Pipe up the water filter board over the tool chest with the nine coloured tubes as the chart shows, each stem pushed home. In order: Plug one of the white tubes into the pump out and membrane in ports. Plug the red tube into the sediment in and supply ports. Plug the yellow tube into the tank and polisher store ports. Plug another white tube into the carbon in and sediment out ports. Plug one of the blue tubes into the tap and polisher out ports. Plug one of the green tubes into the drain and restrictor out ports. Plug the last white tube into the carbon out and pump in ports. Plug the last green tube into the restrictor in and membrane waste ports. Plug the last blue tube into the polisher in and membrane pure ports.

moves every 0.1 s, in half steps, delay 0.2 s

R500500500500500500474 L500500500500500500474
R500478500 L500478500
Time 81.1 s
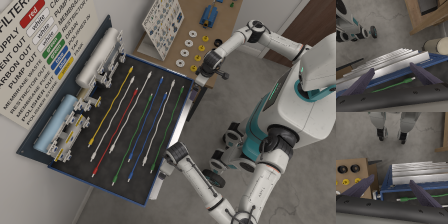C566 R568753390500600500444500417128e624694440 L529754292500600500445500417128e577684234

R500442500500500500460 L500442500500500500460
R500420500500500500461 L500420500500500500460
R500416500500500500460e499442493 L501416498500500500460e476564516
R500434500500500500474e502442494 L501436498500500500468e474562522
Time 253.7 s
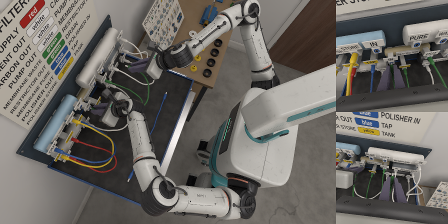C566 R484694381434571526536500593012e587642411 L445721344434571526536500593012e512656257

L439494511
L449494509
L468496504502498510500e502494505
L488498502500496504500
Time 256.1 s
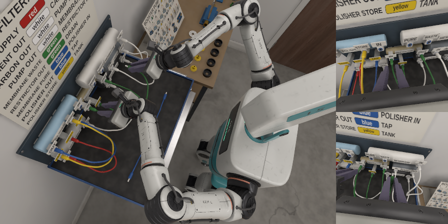C566 R484695381434571525536500593012e587641411 L458710339434571526536500593024e516647250

R460508444 L551532435499468497500e514482497
R441520460 L537548433498464499500
R431528493 L531554437498464499503
R438526513 L529554441500464500500
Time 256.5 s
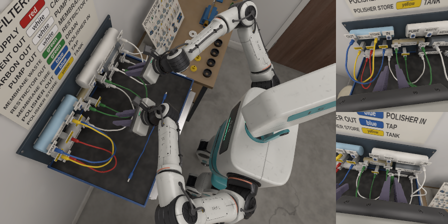C566 R480695375435571526536500593012e581641406 L473710327431571515521500598024e522641245

R452516517e476518490 L530554439500464500500
R474506511e490506494 L531552437499464497500
R492502503 L531552437499462497504
L532552440500462500500
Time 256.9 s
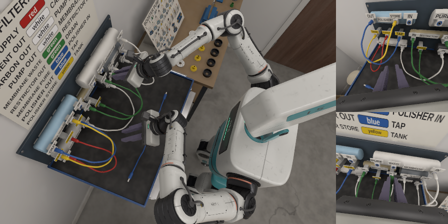C566 R467701375435571525536500593012e572646401 L479721313429570496494499600024e521641249

L532552440500464500500e491512527
L530552439498464499500e490514524
L530552439498464499500e486520522
L532552440500464500500
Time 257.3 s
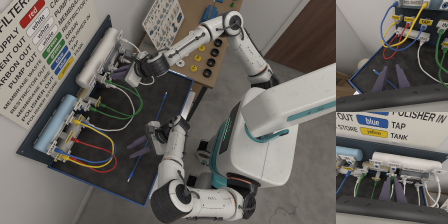C566 R466701376434571525536500593012e572646401 L486733299433571477466499594028e519643254

L530548443500466500500
L518528466500480500500
L506508490
hold
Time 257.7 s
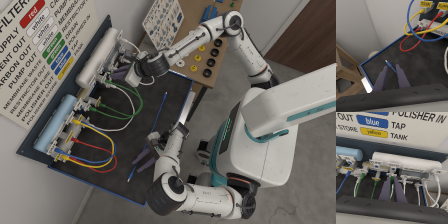C566 R466701376434571525536500593012e572646401 L493744286442570459442500582028e516649258

hold
hold
hold
R485500505
R472498510
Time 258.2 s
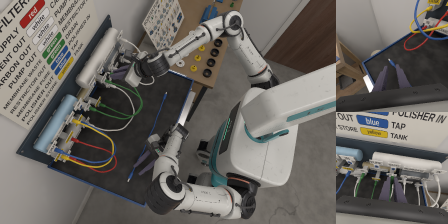C566 R466701376434571525536500593012e572646401 L494745285443570458440500580028e515649258

R475500509
R482500506
R488498504
R490500502
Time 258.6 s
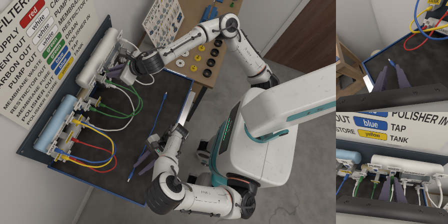C566 R461701377434571525536500593012e569648400 L494745285443570458440500580028e515649258

R493500501
hold
hold
R483500510500498504500
R468500519501498507500
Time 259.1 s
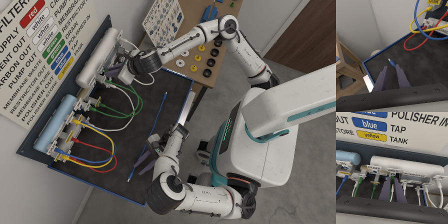C566 R460701378435571526536500593012e568649399 L494745285443570458440500580028e515649258

R457498525503500508500
R446498532504500510500
R443498533
R490508502500500500500
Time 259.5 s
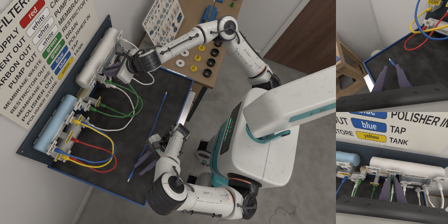C566 R458701379434571525535500594012e567651398 L495745284443570458440499580028e515649258

R492508503
hold
hold
hold
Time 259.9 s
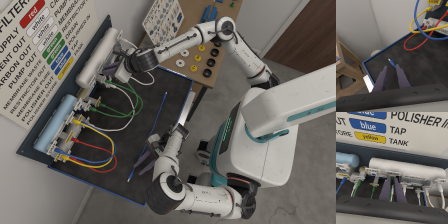C566 R457701379435572525536499593012e566651398 L494745285443570458440500580028e515649258

hold
R492506503
R495506502
hold
R500504500
R515506495
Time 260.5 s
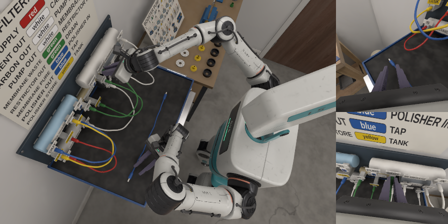C566 R457701379435571525536500593012e566652399 L494745285443570458440500580028e515649258

R533506488
R550506480e523478512
R563504474498502495500
R558504476
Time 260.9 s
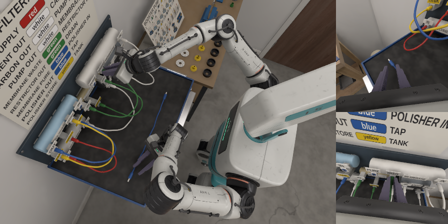C566 R457701379432569526535500594012e568651401 L493746285443571458440500580028e515649258

hold
R497506501
R497506501499500497500
R503498499
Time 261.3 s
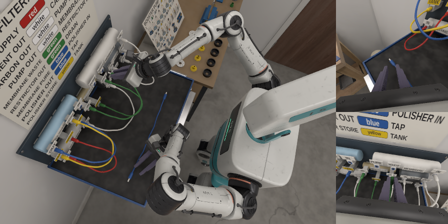C566 R466701376433570526536500593012e572647402 L494745285443570458440499580028e515649258

hold
hold
hold
hold
